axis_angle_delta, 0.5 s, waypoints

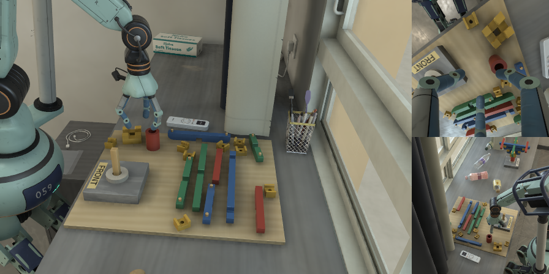R 282 169 933, 1 -1 -100, 65 76 0, 64, tips 0 -40 147, 35 20 147, -35 20 147. Base. Camera 801 -591 1466, -33 77 -54, 91 41 3

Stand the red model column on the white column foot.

position: -0.2 4.8 -3.7; rotation: 0.22 0.05 -0.97 2.4; gripper: 6.5; thumb: 0.0 0.0 -0.1; index: 0.1 0.0 0.1; middle: -0.1 0.0 0.1
base: 0.0 0.0 0.0
